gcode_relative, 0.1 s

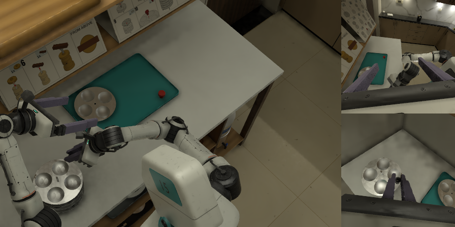R 541 -18 966, 53 30 -79, 50 -87 1, 16. L 497 -48 1279, -20 -84 -51, -96 7 27, 128. Base. Camera -86 406 2466, 27 -45 -85, -77 -63 10

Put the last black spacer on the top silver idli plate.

T1 G91 G1 X0.0 Y20.3 Z-2.0 A0.0 B0.0 C1.7 S0.0
